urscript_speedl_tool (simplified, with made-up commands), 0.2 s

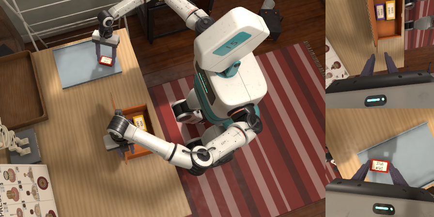R -244 1557 857, -8 94 -33, -97 0 24, 69. L -101 1328 311, 5 99 -10, 96 -2 29, 36. Base. Camera 1588, 3 93 35, 100 -4 0

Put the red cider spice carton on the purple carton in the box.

right: speedl(in_tool([0.035, 0.001, -0.094, 0.00, 0.00, 0.00]), a=5)
right: rq_move(124)
left: speedl(in_tool([0.000, 0.000, 0.000, 0.00, 0.00, 0.00]), a=5)
left: rq_move(183)
set_base([0.000, 0.000, 0.00])
